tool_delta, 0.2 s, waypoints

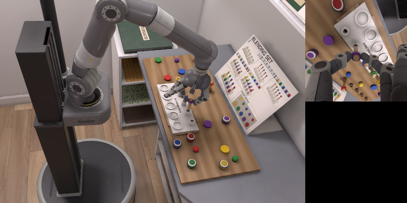R 240 966 925, -4 100 2, -92 -4 40, 20, tips 0 -23 175, 30 108 170, 0 21 177, -30 98 175. Base. Camera 1098, 5 73 68, 100 -7 0

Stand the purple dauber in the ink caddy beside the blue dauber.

R500501505500500500486t500510497i500500500m500485495r500500500 B500500500
